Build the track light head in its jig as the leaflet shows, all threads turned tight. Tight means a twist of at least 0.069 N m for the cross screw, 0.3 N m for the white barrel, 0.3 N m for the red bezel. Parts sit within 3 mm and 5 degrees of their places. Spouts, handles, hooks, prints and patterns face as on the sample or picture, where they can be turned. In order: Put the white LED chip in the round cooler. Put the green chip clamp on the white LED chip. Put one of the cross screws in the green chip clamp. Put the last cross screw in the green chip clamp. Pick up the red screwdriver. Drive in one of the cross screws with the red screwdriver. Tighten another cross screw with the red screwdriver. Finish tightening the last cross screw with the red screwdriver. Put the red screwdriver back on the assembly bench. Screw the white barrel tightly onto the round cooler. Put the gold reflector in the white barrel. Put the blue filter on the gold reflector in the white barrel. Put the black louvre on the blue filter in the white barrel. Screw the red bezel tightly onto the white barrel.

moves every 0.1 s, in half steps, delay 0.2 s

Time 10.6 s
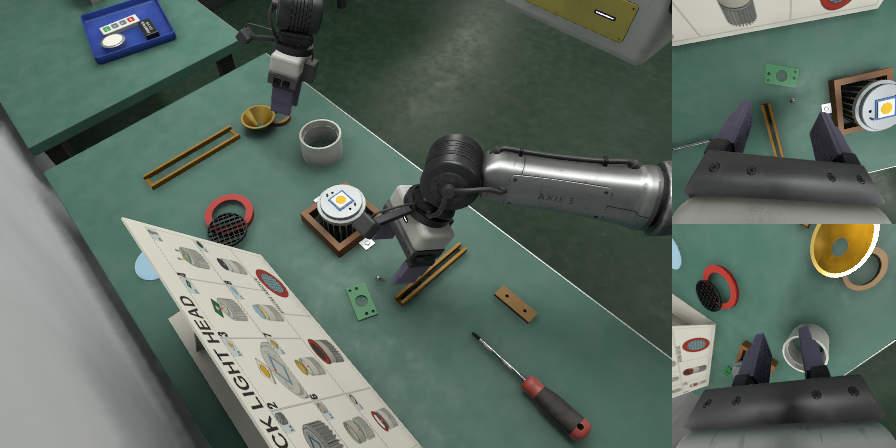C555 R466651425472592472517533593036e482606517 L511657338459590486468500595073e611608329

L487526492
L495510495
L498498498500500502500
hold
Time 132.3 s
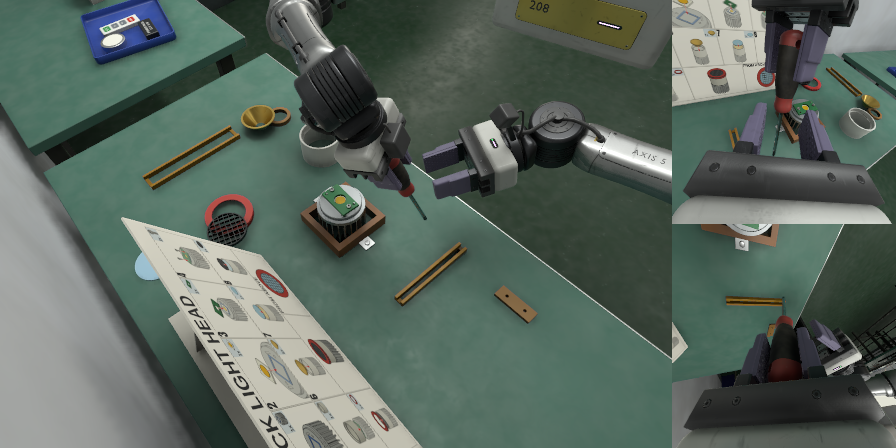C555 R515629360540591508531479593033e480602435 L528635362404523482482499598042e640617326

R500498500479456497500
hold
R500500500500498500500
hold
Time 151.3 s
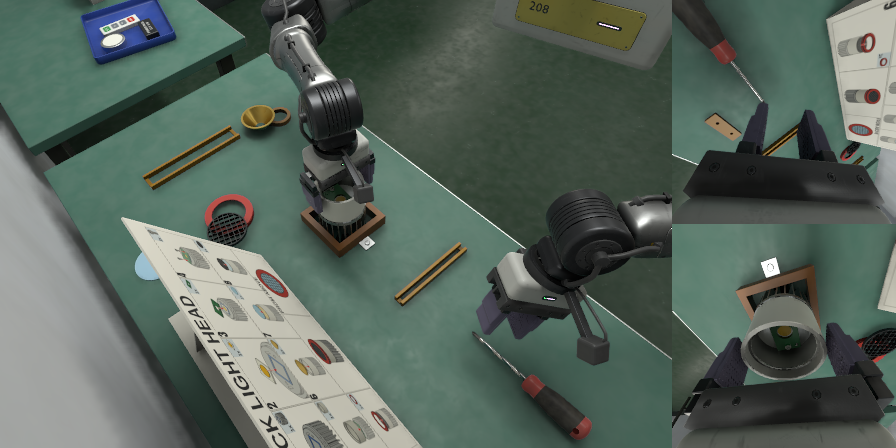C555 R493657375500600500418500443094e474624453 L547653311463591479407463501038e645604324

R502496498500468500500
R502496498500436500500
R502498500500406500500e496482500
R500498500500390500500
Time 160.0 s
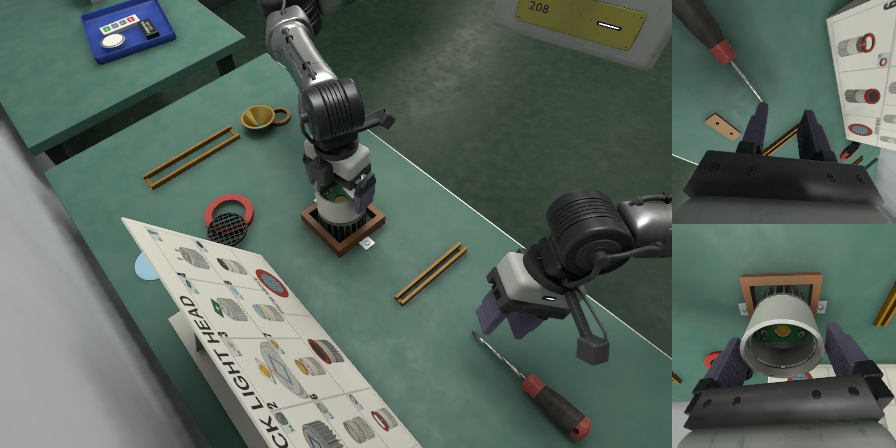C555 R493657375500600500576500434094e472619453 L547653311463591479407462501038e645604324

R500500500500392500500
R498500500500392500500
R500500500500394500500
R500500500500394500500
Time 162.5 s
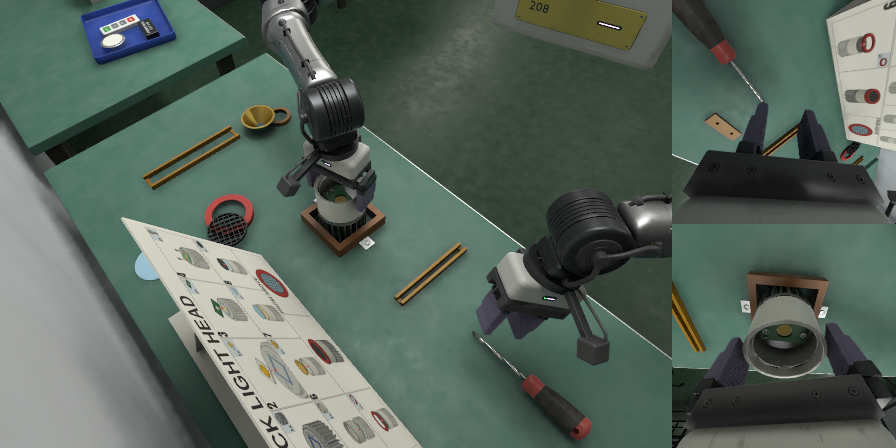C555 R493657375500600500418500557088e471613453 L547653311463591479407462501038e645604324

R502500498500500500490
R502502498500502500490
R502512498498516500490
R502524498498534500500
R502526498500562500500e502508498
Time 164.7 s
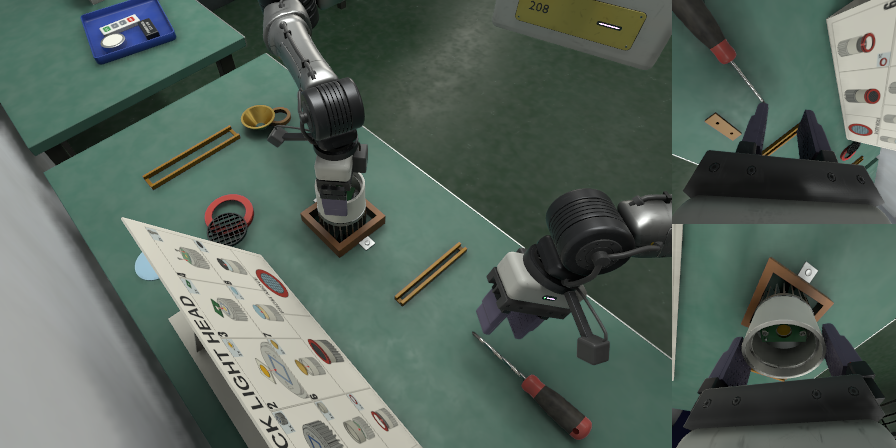C555 R493657375499600501511500599085e472615453 L547653311463591479407462501038e645604324

R500494496498448500500
R502496498498450500500
R502496498498450498500
R500496498500448498500
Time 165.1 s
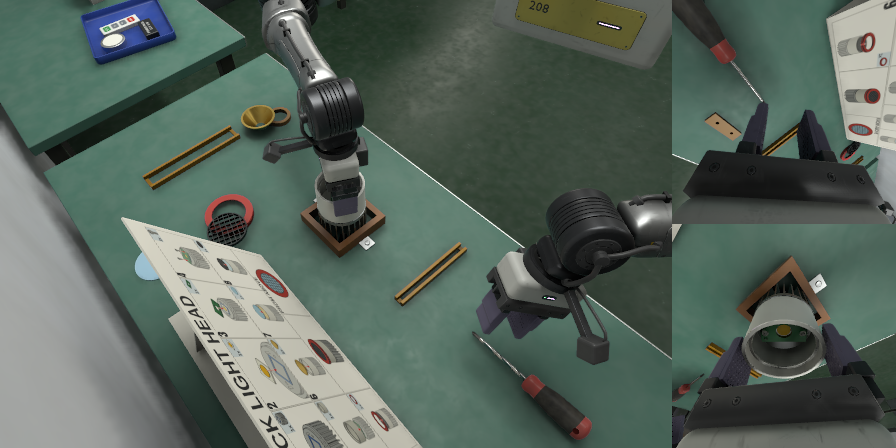C555 R493657375500600501479499598085e471613453 L547653311463591479407462501038e645604324

R500494498500448498500
R500494498500450498500
R500494498498450498500
R500496498498452500500
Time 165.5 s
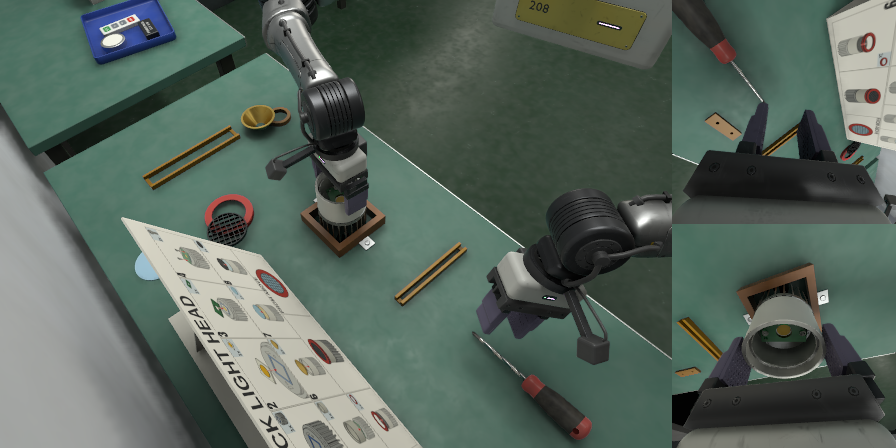C555 R493657375500600501442499581085e471613453 L547653311463591479407463501038e645604324

R502498498498468500500
R502500498
R500500498
hold
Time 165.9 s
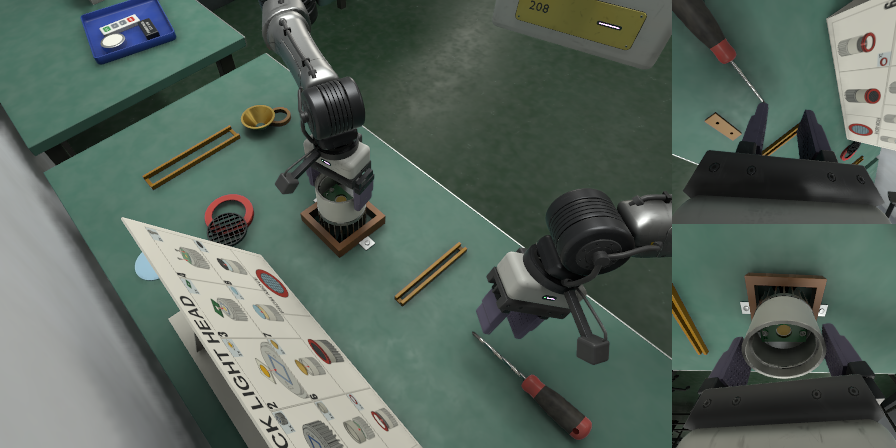C555 R493657375499600500420499560085e471613453 L547653311463591479407462501038e645604324

hold
hold
R502500498500502500510
hold
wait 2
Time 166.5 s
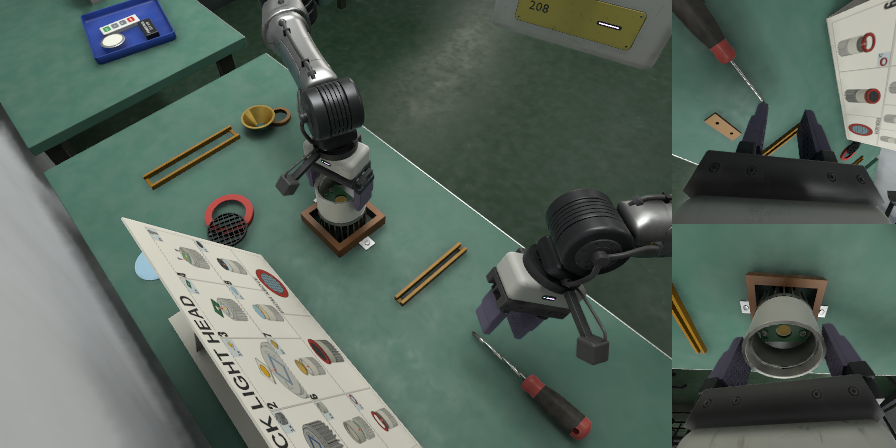C555 R493657375500600500419500559085e471613453 L547653311463591479407462501038e645604324

R500500500
hold
R498492502
R500476500
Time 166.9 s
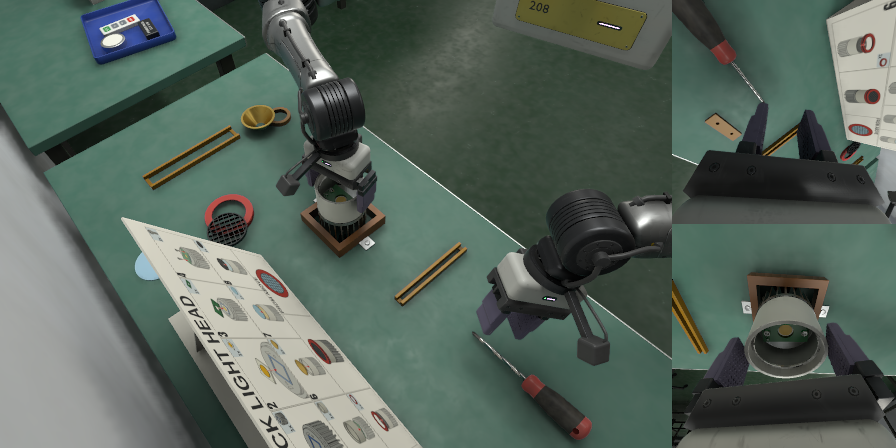C555 R493657375500600500419500559094e471613453 L547653310463591479407462501038e645604324

R495462509500506502500
R483458526500516504500
R470468548503526508492e485478542
R460482565503532510500e481478561
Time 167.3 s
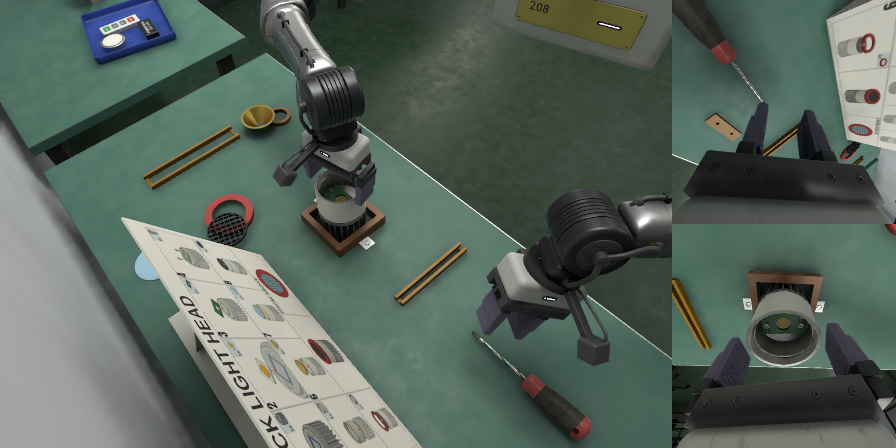C555 R492651376499600500421499561094e471611454 L547653310463591479407462501038e645604324

R455496574503536512500
R451502579501536512500
R451504579501536512500
R451508577501536512500
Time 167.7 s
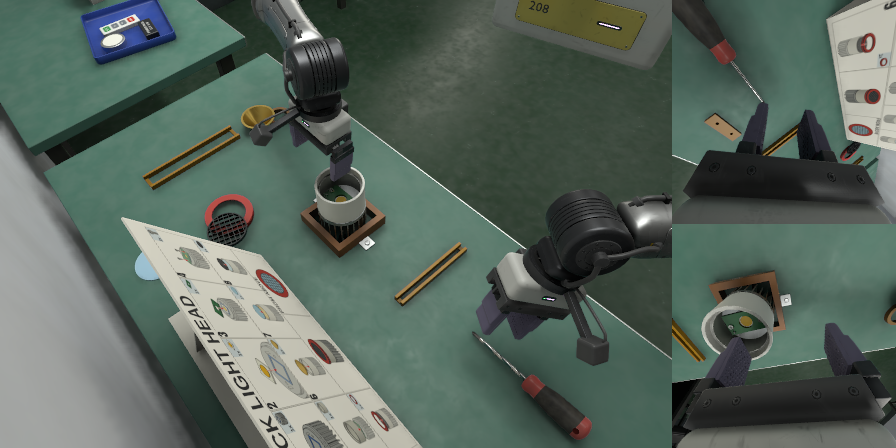C555 R484648389492600503438493578087e467607465 L547653311463591479407462501038e645604324

R453510576499538512500
R453512576499538512500
R453514576498536512500
R453514576498536514500
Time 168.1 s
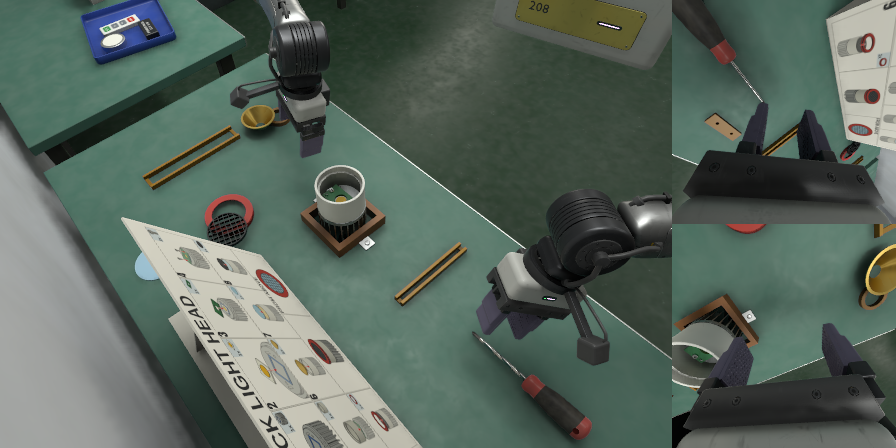C555 R474650405485599505461489591086e465607481 L547653310463591479407462501038e645604324

R453514576498536514500
R453516574498534512500
R453520574496534513500
R453520574494536515500
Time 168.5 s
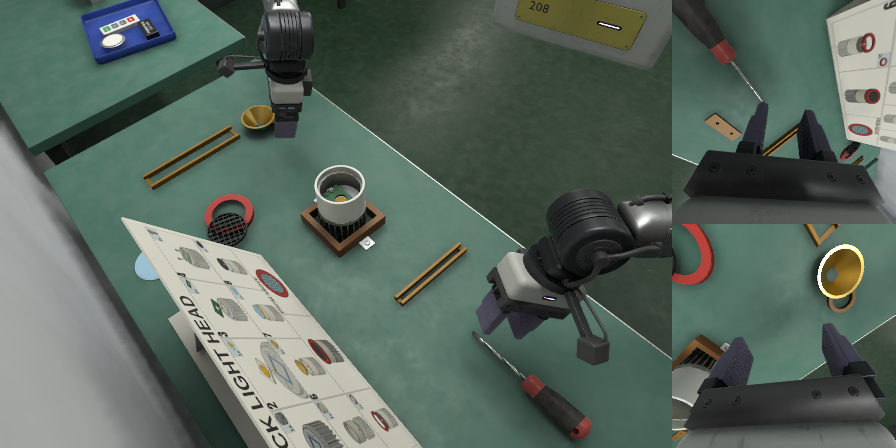C555 R464653421477597509487488598086e466607496 L547653311463591479407462501038e645604324

R457522572494536515500
R462520563494534515500
R468518550494534515500
R476514537492534517500
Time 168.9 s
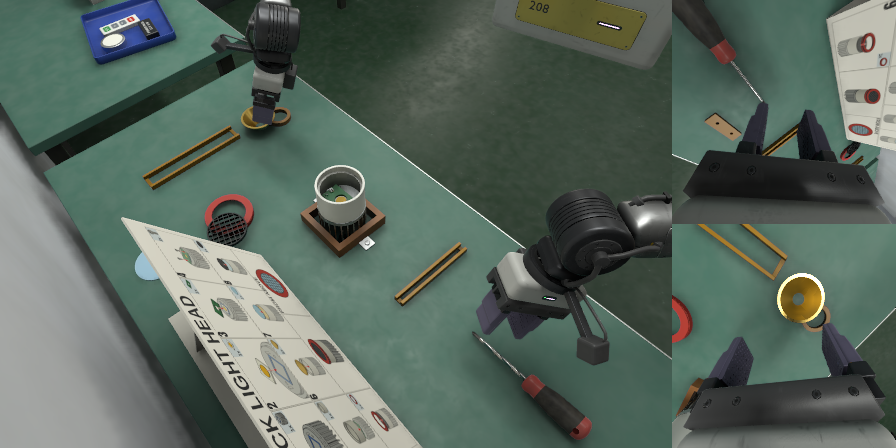C555 R455656434471595510510492599086e469607510 L547653311463591479407462501038e645604324

R485512524494528513500
R493506511497514506500
hold
hold
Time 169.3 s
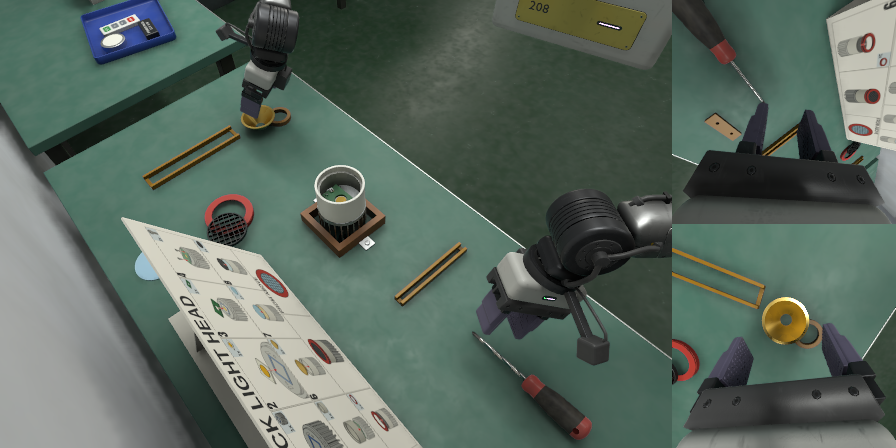C555 R450660442464592513534500594086e471607517 L547653311463591479407462501038e645604324

R492512501
R483524506
R471538512
R467542512
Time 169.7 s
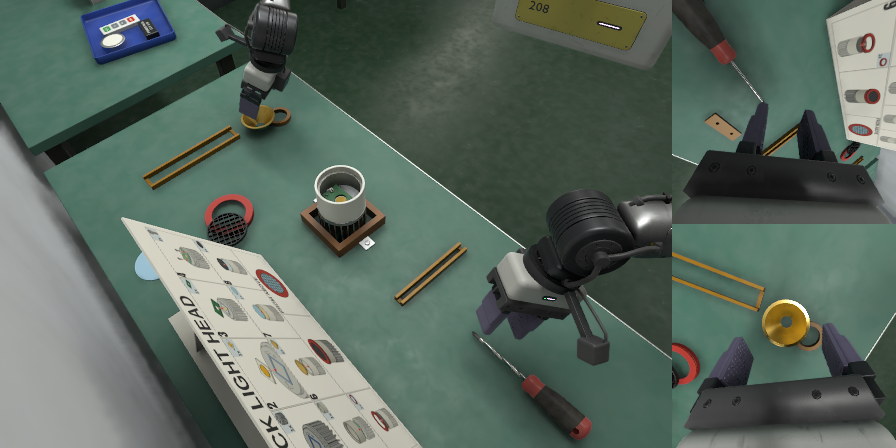C555 R449661443463592514534500594086e471607517 L547653311463591479407462501038e645604324

R475538509
R485528506
R494522503
R498520502
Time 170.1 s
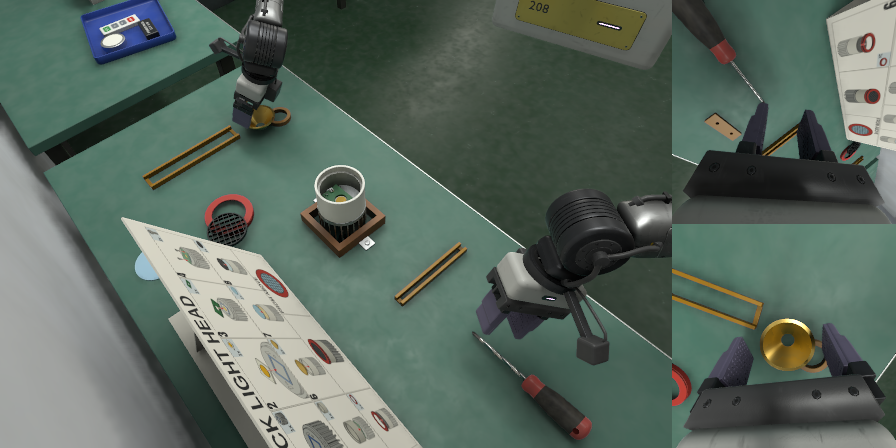C555 R443669445463592514534500594086e471609517 L547653311463591479407462501038e645604324

R500512500
hold
hold
R500498500500500500497
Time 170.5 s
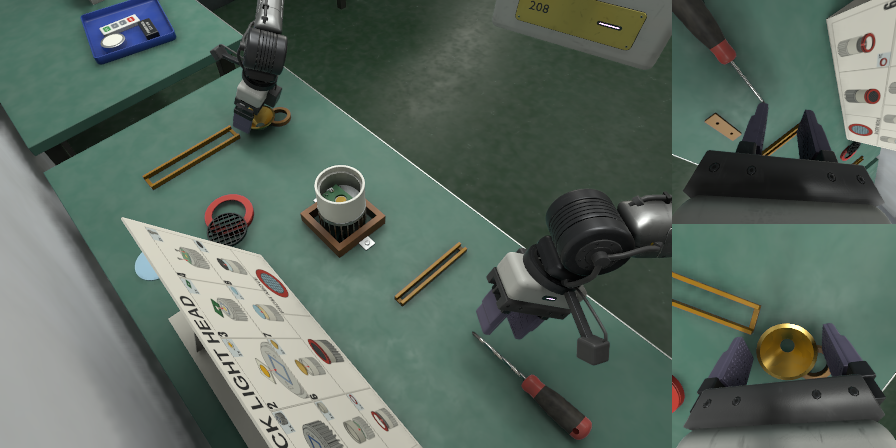C555 R443672445463592514534500594086e471609517 L547653311463591479407462501038e645604324

hold
hold
R500500500500500500497
R500500500500500500497
R500500500500500500497
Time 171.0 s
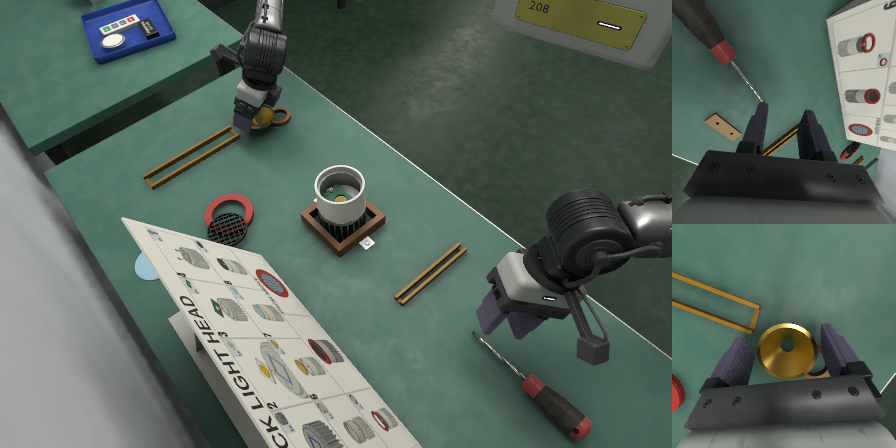C555 R443672445463592514534500594083e471609517 L547653311463591479407462501038e645604324

R500500500500500500497
R500500500500500500497
R500500500500500500497
hold
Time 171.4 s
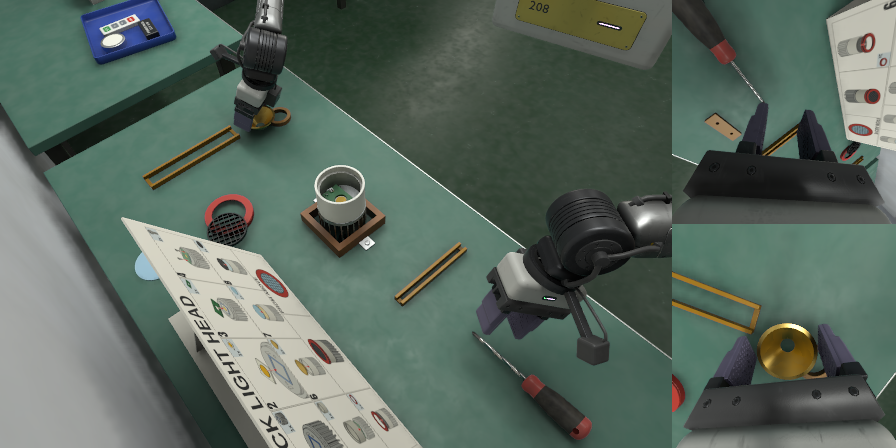C555 R443672445463592514534500594076e471609517 L547653311463591479407462501038e645604324

R500498500500500500497
R502484498500496500500
R505468491500490498500e501486506
R513450476500480496500e498484498
R523440461500472496500e495484491
R537436443500468496500
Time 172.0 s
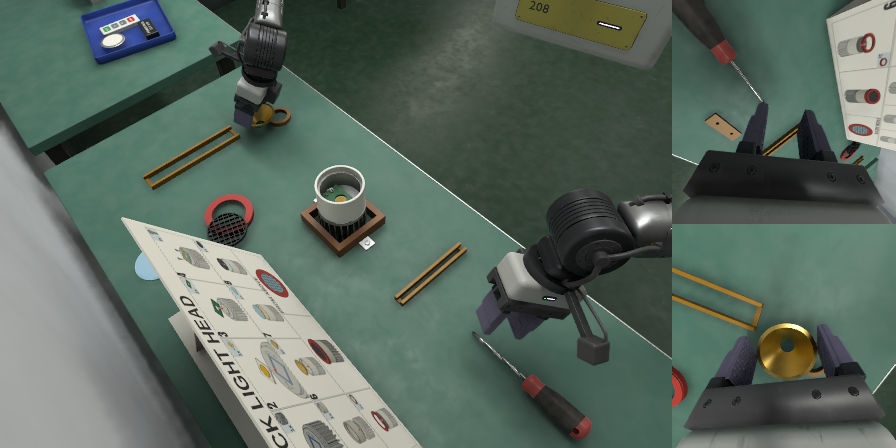C555 R443669444463592512531500595075e471608518 L547653311463591479407462501038e645604324

R548436430500468496500
R554444419500468496500
R556450416500468496500
R558458414500466496500
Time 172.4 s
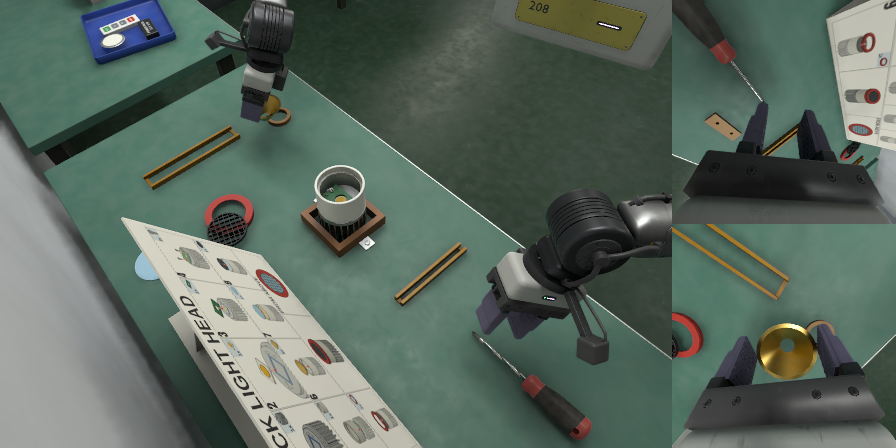C555 R450656434464593504510499599075e470606513 L547653311463591479407463501038e645604324

R560462412500466498500
R559468410500468500500
R559470410498468500500
R561474408498466500500e495492412
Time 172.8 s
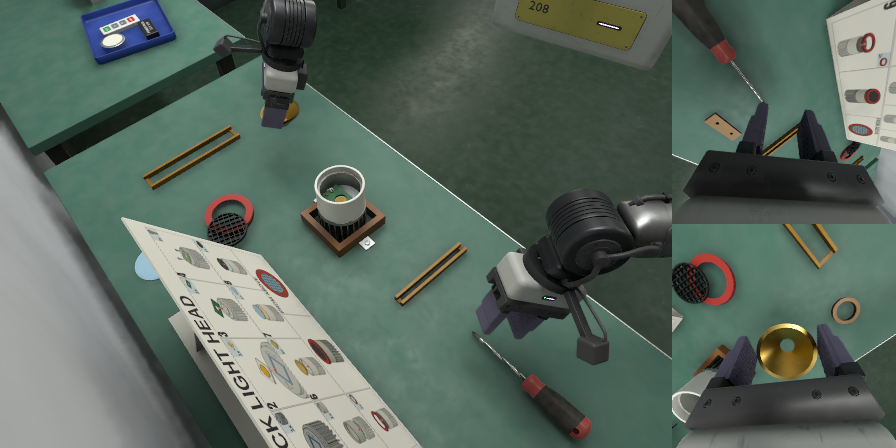C555 R462647416466594496486499599075e466606499 L547653311463591479407463501038e645604324

R561478410498466500500e499488411
R561482410498468502500
R561486410498468502500
R561490410498466502500
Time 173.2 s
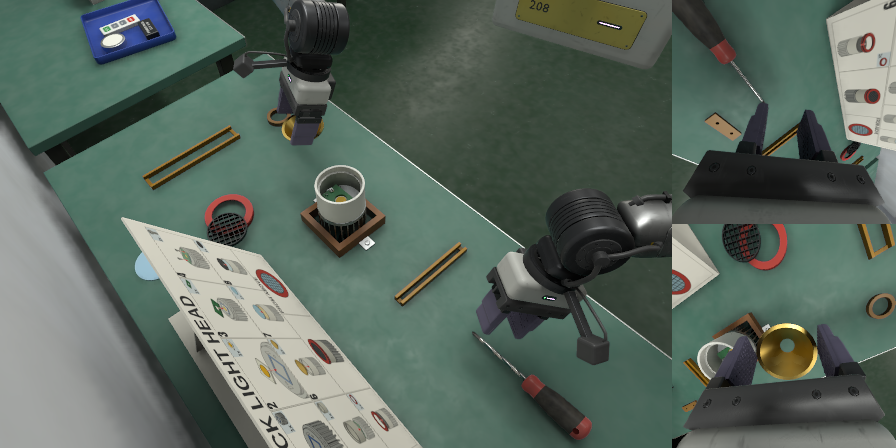C555 R475641398468594487464500593075e465604481 L547653311463591479407463501038e645604324

R556494416498466502500
R544500436497468504500
R531502456497470504500
R515504478499480504500
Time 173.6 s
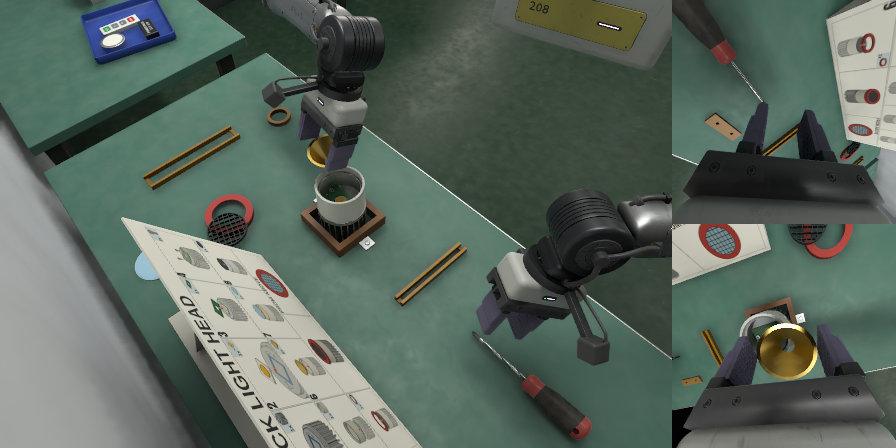C555 R488639380470593479443500582075e468604463 L547653310463591479407463501038e645604324

hold
hold
hold
hold
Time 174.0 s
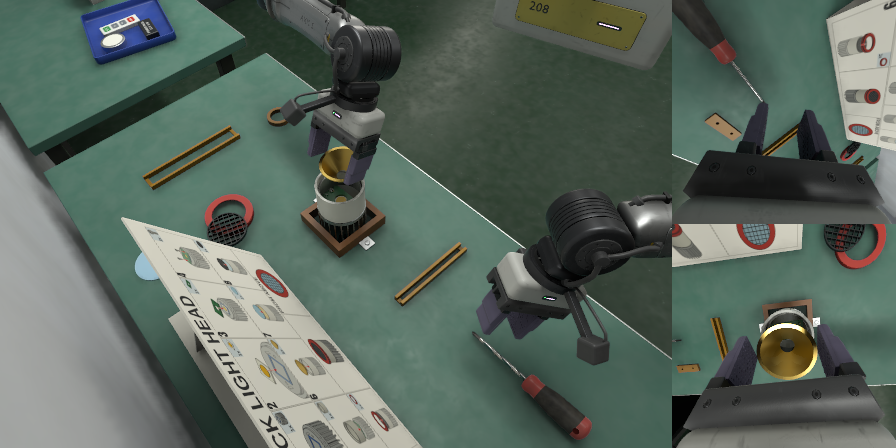C555 R492640374471592474431499573075e469605459 L547653311463591479407463501038e645604324

R496512497500500498500
R491524493
R491530491
R493528495
R496526497
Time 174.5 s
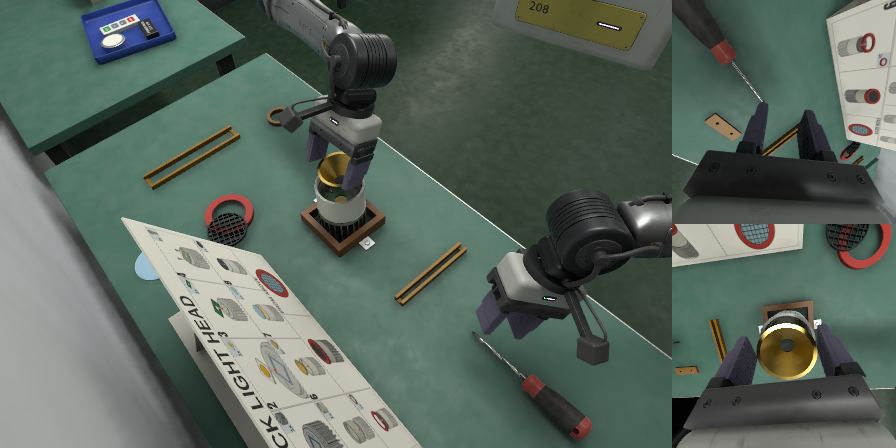C555 R491642373472592474432500573075e469606459 L547653311463591479407462501038e645604324

R498524500
R500522500
R500520500
hold
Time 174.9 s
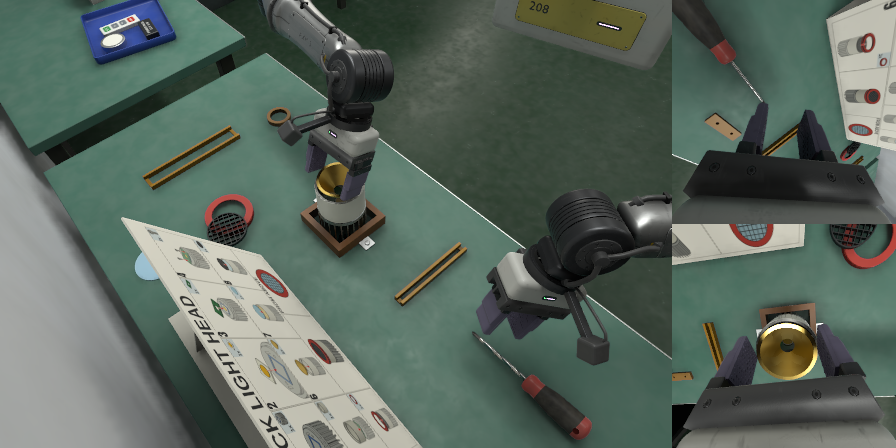C555 R490648372472592474432500573075e469609459 L547653311463591479407462501038e645604324

R502504500
hold
hold
R500500500502500500510
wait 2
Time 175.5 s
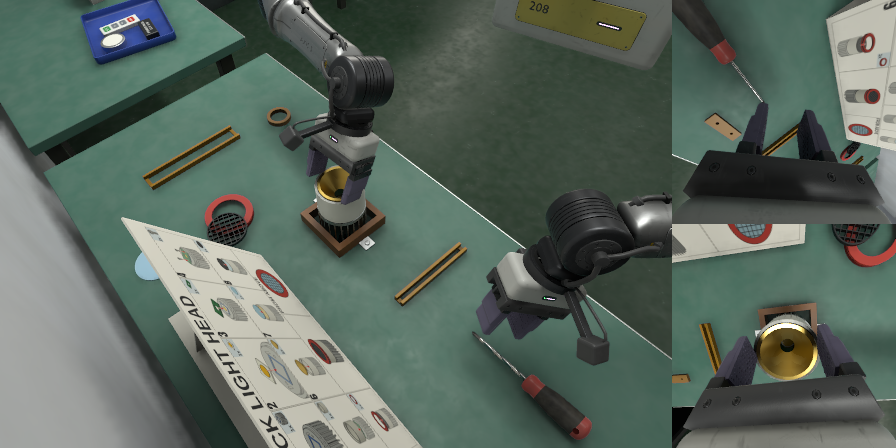C555 R490650372472592474432500573075e469610459 L547653311463591479407462501038e645604324

hold
hold
hold
R494494499498502502500
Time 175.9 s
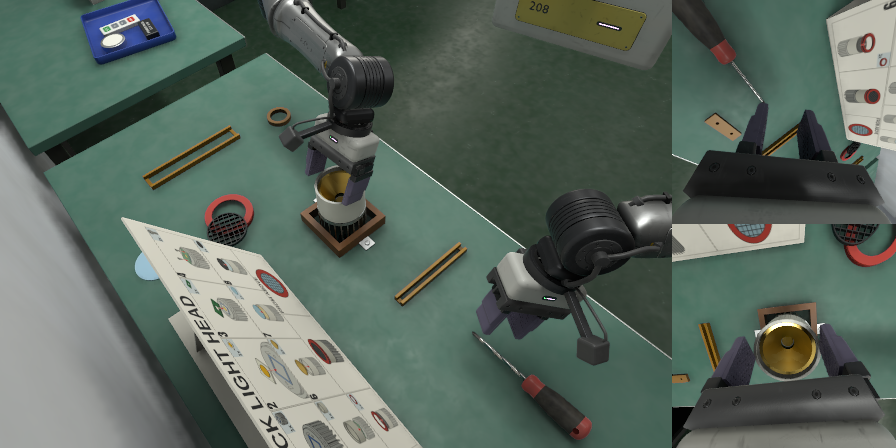C555 R490650372472592474432499573085e469610458 L547653311463591479407462501038e645604324

R484482498497504504500
R457478493495506509500
R424484489492510515500
R399496484490512517500e496492515
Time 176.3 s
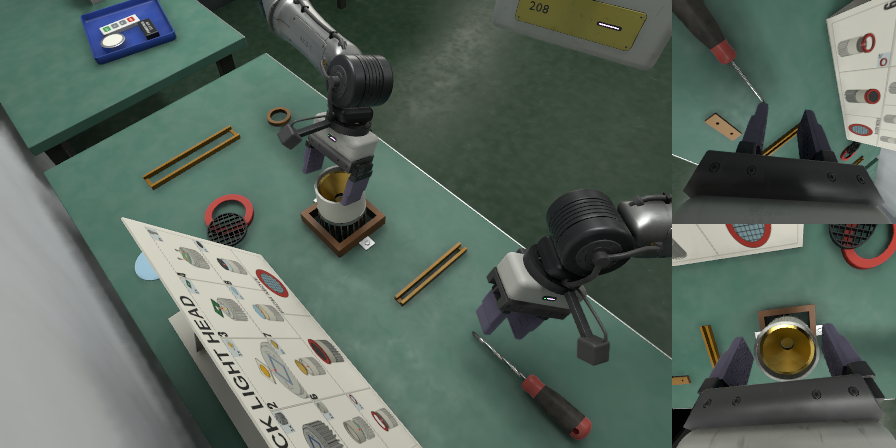C555 R489649372471592474432499573085e469609459 L547653311463591479407463501038e645604324

R387508484488512520500e496494515
R381516483488512520500e498504512
R383522484488512520500
R385524484488512518500
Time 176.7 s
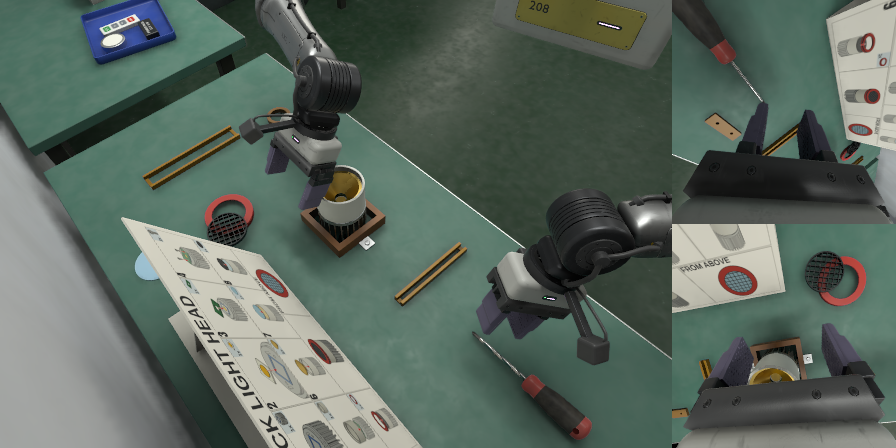C555 R470647369458586471439497579085e468607461 L547653311463591479407462501038e645604324

R385530482488512518500
R385532482488510518500
R387534482488510520500
R389538484486510520500
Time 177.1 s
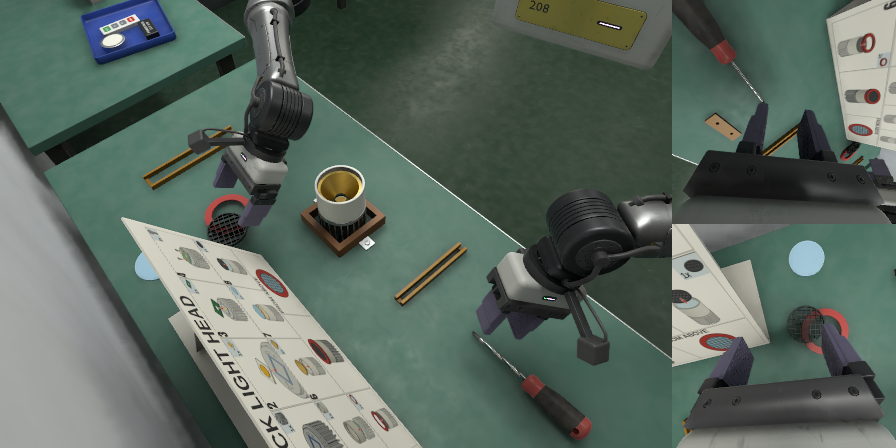C555 R446652365445577468446496584085e469611461 L547653311463591479407462501038e645604324

R395540485486510520500
R414536489486510518500
R436530490486510518500
R461522493488508514500
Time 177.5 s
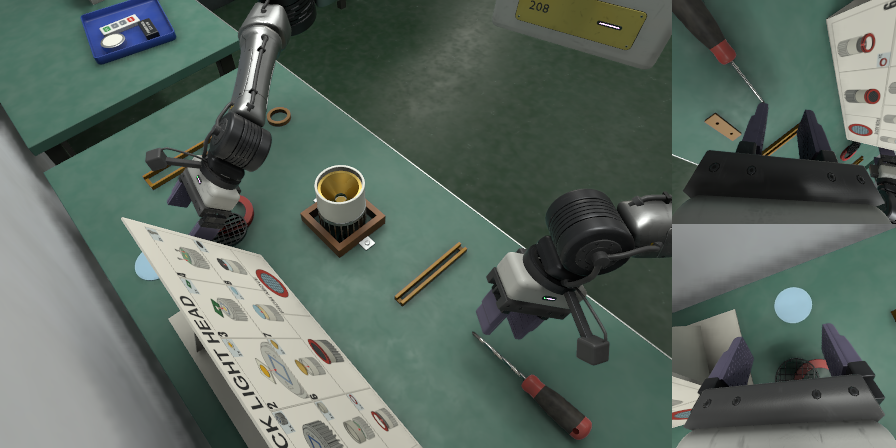C555 R426659362435568466452497588085e471616456 L547653311463591479407462501038e645604324

hold
hold
R500500500500500502500
hold
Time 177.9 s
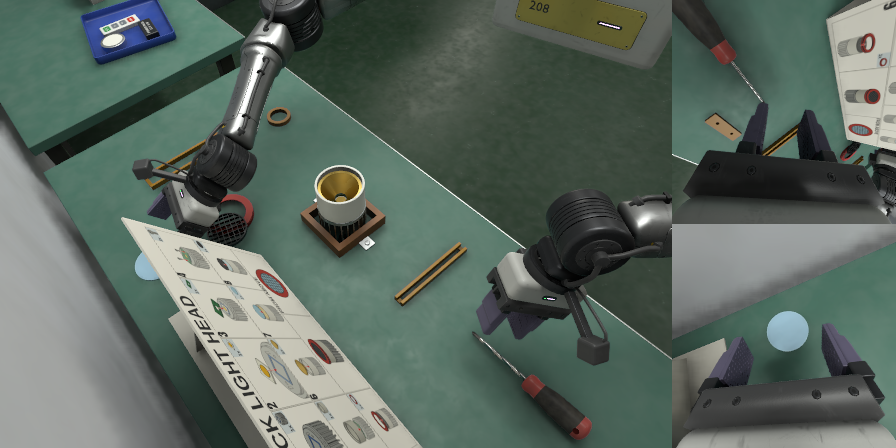C555 R414664360426558466458500591085e473620452 L547653311463591479407463501038e645604324

hold
R489512493
R474524487
R459536481
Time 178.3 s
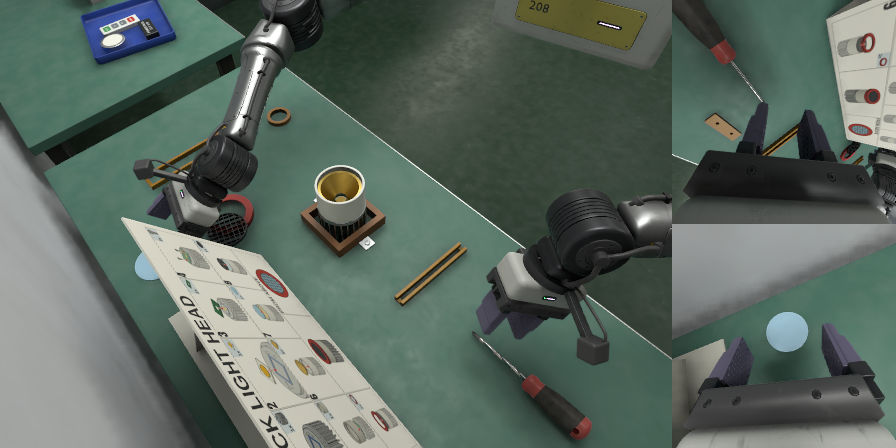C555 R414664360426557466458500591085e473620452 L547653311463591479407462501038e645604324

R453540478
R462538483
R474532487
R485526496
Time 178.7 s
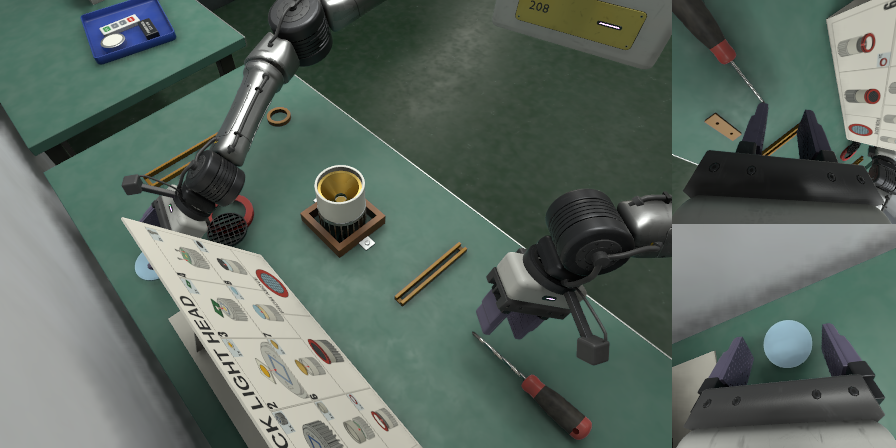C555 R406671357426557466458500591085e479624442 L547653311463591479407463501038e645604324

R494520499
R498512500
hold
hold
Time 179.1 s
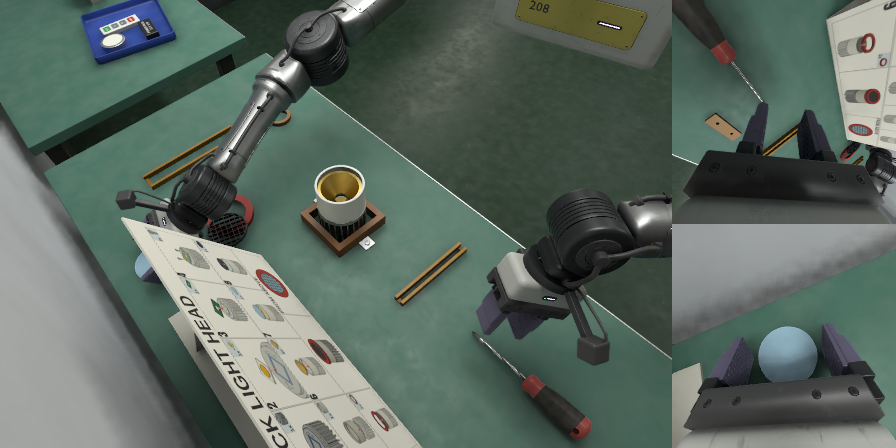C555 R403676355426557465458500591085e485627433 L547653311463591479407463501038e645604324

R500502500500500500497
hold
hold
R500500500500500500497
hold
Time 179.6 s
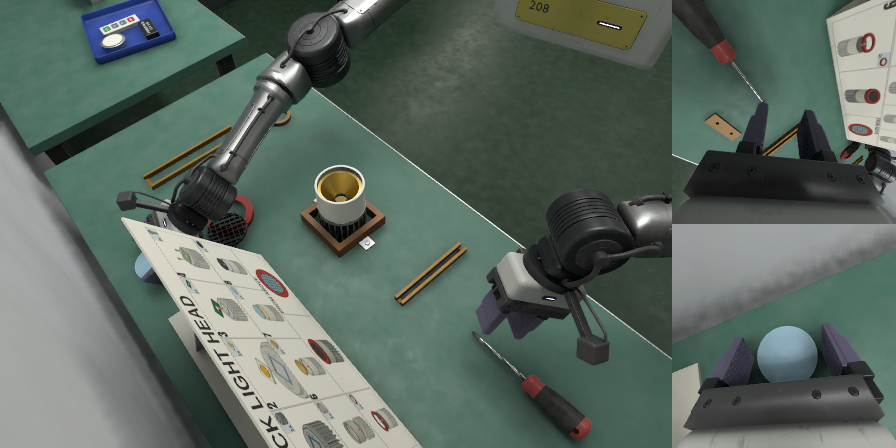C555 R403677355426557465458500591082e485627433 L547653311463591479407462501038e645604324

R500500500500500500497
hold
R500500500500500500497
hold
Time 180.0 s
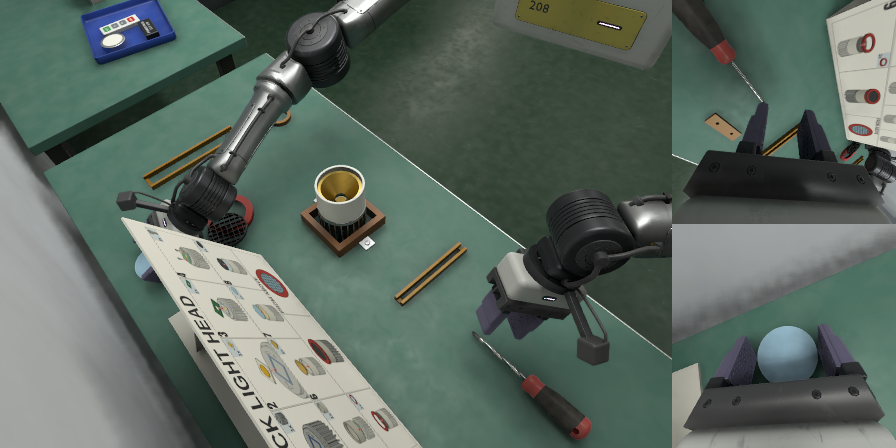C555 R403677355426557465458500591076e485627433 L547653311463591479407462501038e645604324

R500500500500500500497
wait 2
R500498500
R504486500500498500500
R508468501500496500500
